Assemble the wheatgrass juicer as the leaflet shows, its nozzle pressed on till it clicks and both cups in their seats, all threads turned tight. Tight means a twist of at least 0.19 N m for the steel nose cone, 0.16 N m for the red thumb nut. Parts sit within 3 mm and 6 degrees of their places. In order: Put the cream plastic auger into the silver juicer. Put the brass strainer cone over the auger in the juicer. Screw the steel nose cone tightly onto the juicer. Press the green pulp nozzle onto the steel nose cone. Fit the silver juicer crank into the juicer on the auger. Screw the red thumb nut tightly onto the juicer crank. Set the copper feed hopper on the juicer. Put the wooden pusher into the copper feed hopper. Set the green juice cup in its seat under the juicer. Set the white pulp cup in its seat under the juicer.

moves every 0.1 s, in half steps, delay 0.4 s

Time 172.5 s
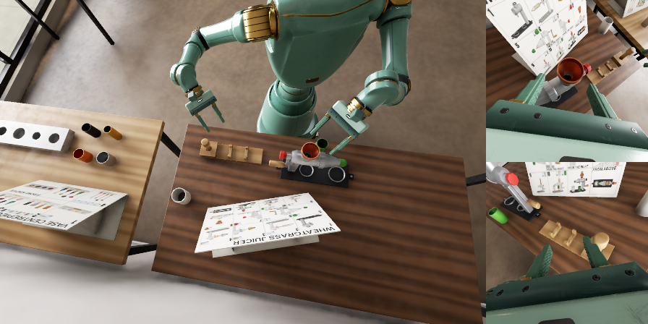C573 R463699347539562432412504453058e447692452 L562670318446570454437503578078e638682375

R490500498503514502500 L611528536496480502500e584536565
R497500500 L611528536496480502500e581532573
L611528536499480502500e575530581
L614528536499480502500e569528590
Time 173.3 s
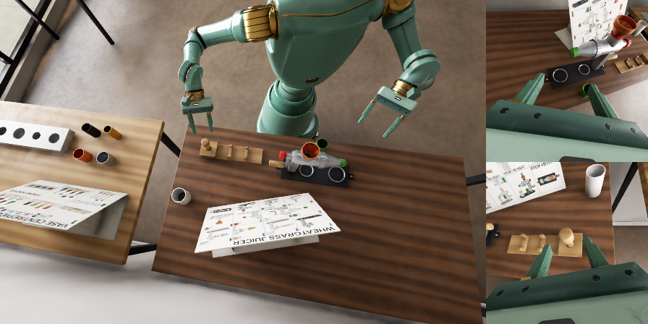C573 R452701343509570429401502490058e445690450 L608680333458565436418503557081e672698402

L613526537496478502500e526518610
L613526537496480502500e512520606
L612528534496480502500e499520599
L605526531496480502500e488520584
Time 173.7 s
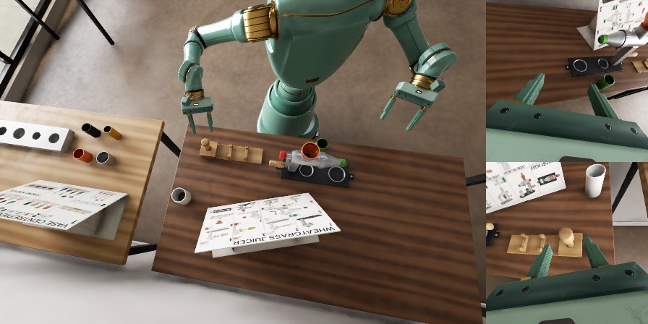C573 R452701343509570429401502490058e445690450 L629685339465562430411502546081e681702419

L582520525497484500500e486516559
L553512518500490500500e489510534
L526506508500494500500e494504515
L510504502
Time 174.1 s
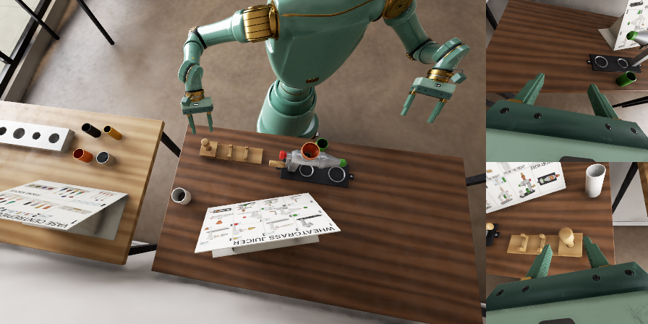C573 R452701343509570429401502490058e445690450 L655692348475559423405501531081e683707445

L502502501
hold
R500500500
R501508491
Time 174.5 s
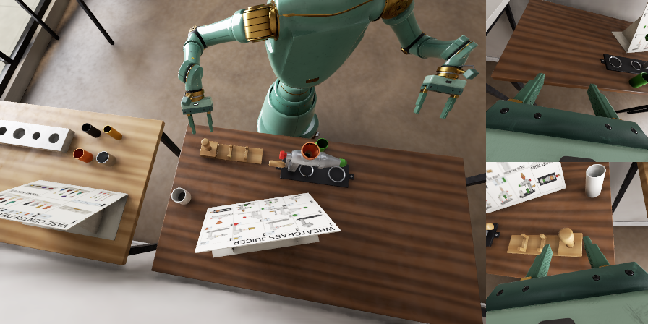C573 R452701343509570429401502490058e445690450 L665694351480558421403500525081e681709450

R503518482
R505532469502500501500
R506540460
R507538461
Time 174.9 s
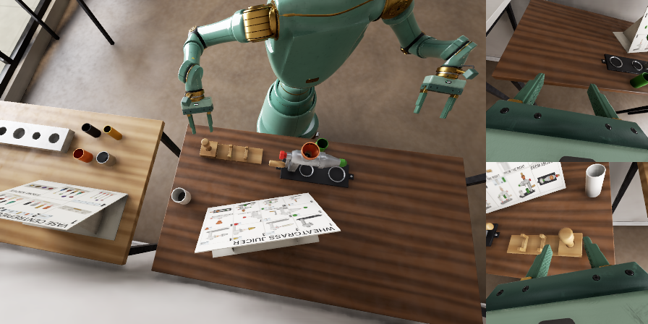C573 R452702343508570429401502490058e445690449 L665694351480558421403500525081e681709450

R505530469
R502520480
R501512488
R501504496
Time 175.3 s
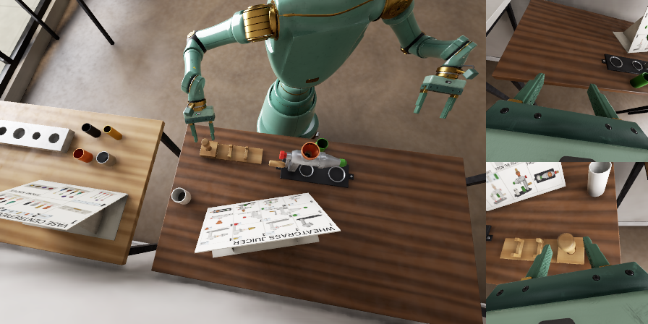C573 R453709336508571430401501490058e444691445 L665694351480558421403500525081e681709450

hold
hold
R502500501500500500460
R502500501500500500460
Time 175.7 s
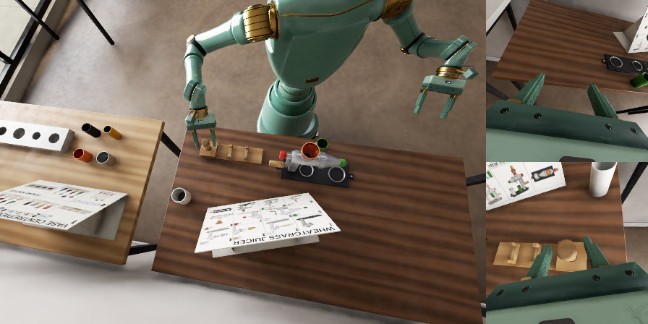C573 R454712332508571430401501490058e443692441 L665694351480558421403501525081e681709450

R500500500500500500460
hold
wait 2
R500498500500500500460
R500500500500500500490
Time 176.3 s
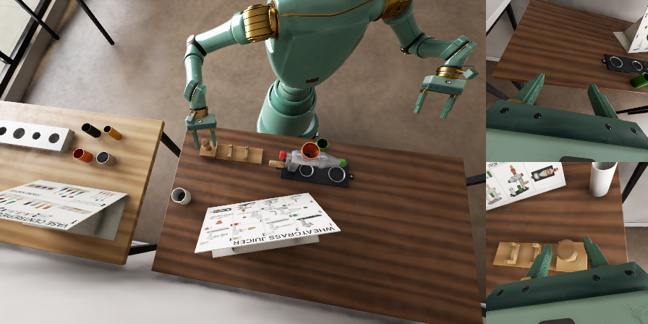C573 R454713332508571430401501490058e443692441 L665694351480558421403500525081e681709450

R499500502500500500490
R500500503500500500490
hold
hold
R500500500
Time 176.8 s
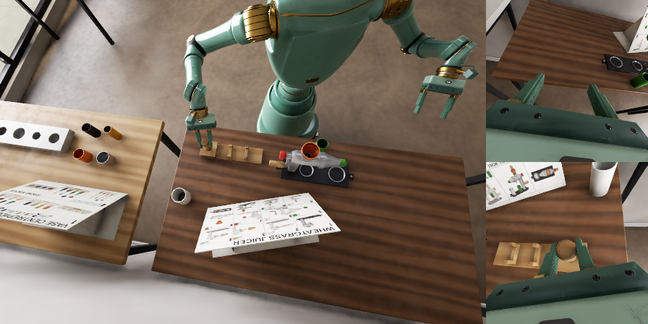C573 R454713332508571430401501490030e443692441 L665694351480558421403500525081e681709450

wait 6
R498500499
hold
hold
hold
R500486500
R500468500
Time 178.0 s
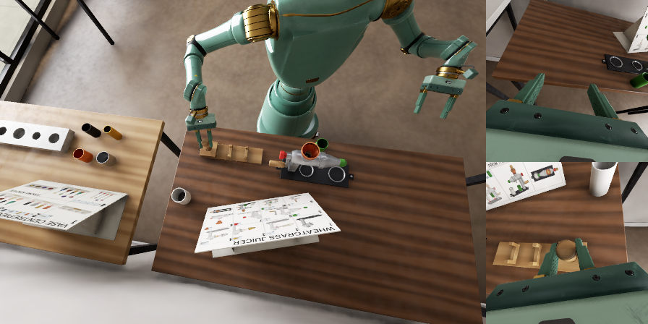C573 R454713332508571430401501490030e443692441 L665694351480558421403500525081e681709450

R500440500
R503418500500498500500
R522410496500494500500
R544414489500490500500
R571420481500482500500
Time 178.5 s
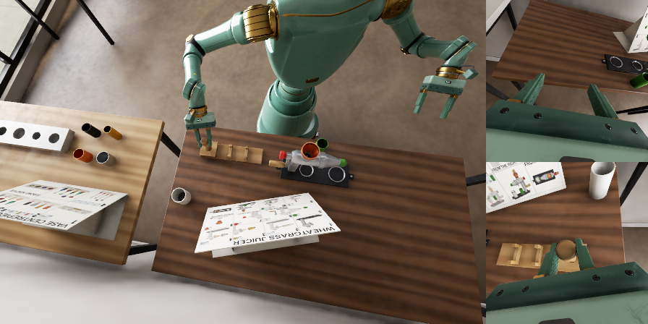C573 R454706332508571430401501490030e441690440 L665694351480558421403500525081e681709450

R591424478500478500500
R604428477498474499500
R608432475498474499500
R610436474498474499500
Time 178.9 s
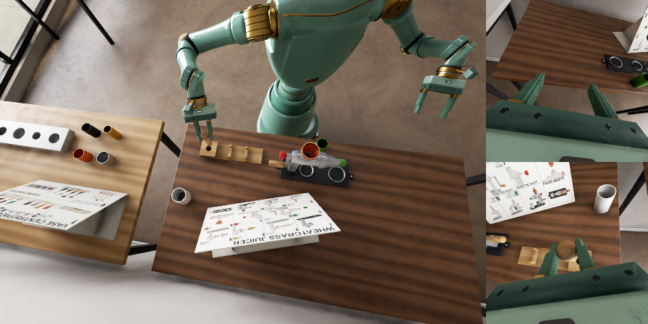C573 R460690331512571430401501485030e437684434 L665694351480558421403500525081e681709450

R613440474500474500500
R615442475498472499500
R615442475498472499500
R613444474498474499500
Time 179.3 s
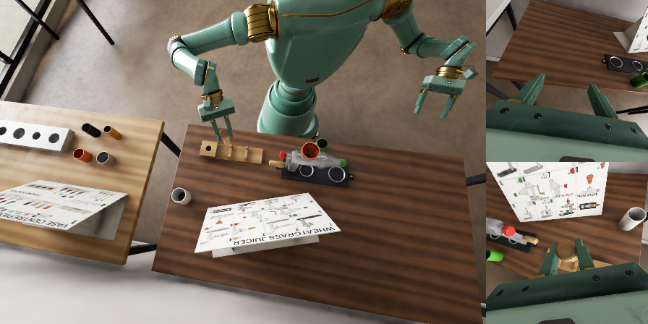C573 R485674325525571434406501465030e432667414 L665694351480558421403501525081e681709450

R613444474500474497500e541388434
R615446475500474497500e551404433
R615448475500472497500e561418433
R618452475497472498500e568430433
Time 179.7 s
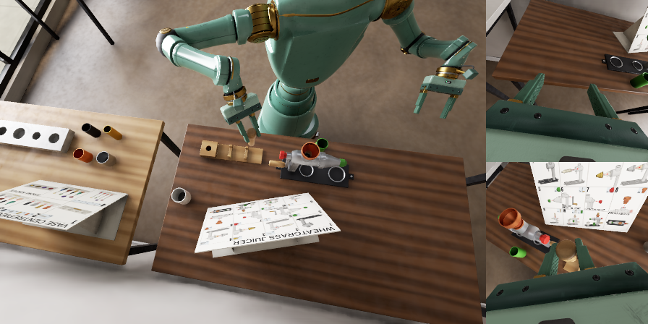C573 R509663320536571440414500449030e435641398 L665694351480558421403501525081e681709450

R618460475497474498500
R606476477500478497500
R584490481500482497500
R550504488498488499500
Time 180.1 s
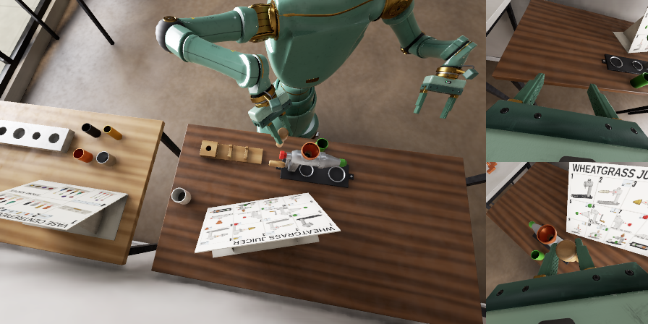C573 R530653315546572447424501435030e444626388 L665694351480558421403501525081e681709450

R522510493497494498500
R504508498
hold
hold
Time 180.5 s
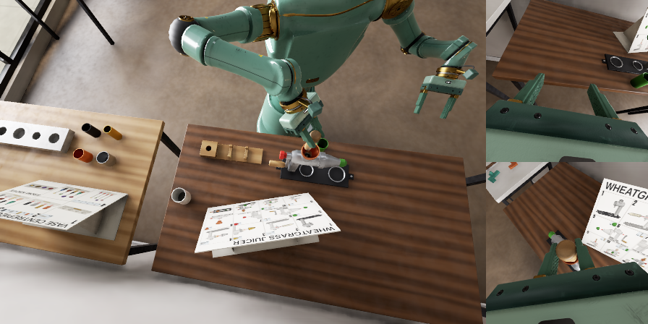C573 R551650311554571455434501424030e458616376 L665694351480558421403500525081e681709450

R500500500
R500502500
R502516501
R503530502
R503540502
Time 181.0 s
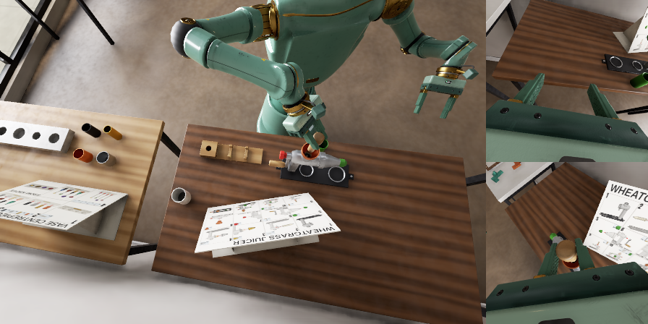C573 R552651310555570455436501424030e460616374 L665694351480558421403500525081e681709450

R500544503502500501500
R500546503e497520491
R502544501
R500536500
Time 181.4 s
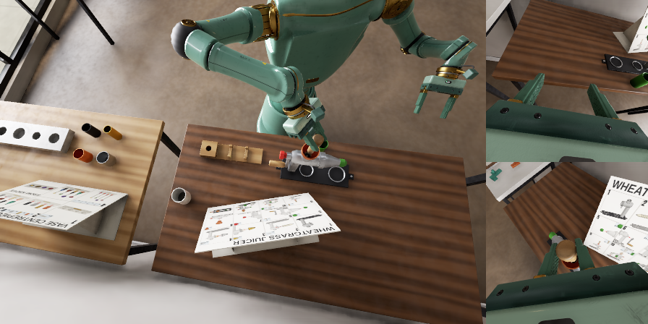C573 R553656310555570455435501424030e460617373 L665694351480558421403500525081e681709450

R499526502
R499518502
R499512502
hold
